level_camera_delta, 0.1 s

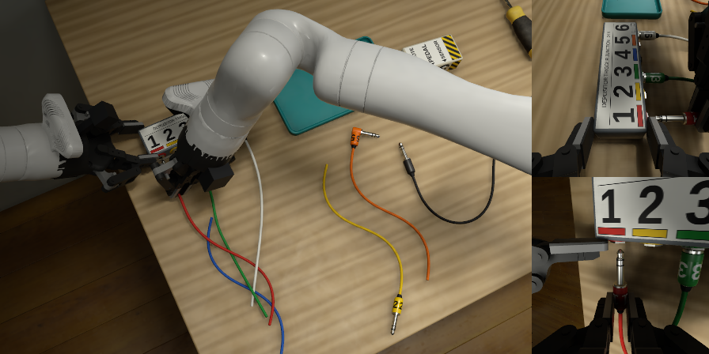R -93 845 273, -38 91 -19, 81 42 41, 11. L -161 841 334, 69 64 34, 44 0 -90, 50. Camera 885, 4 95 32, 100 -4 0

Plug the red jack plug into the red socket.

R498500502500501500489 L500500500500500500490
